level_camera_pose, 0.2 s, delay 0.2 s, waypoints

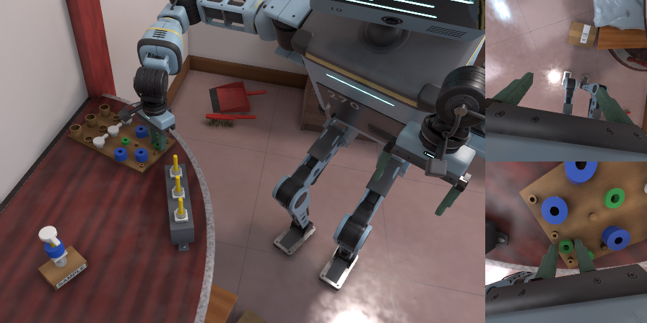R -182 773 839, 0 100 0, -74 0 67, 30. L 349 507 465, 0 100 0, -77 0 63, 110. Base. Camera 805, 6 70 71, 100 -9 0
R455693460500600500426500567030 L587627366500600500423500563110 B500500500

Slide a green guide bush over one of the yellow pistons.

R455687457500600501426499568009
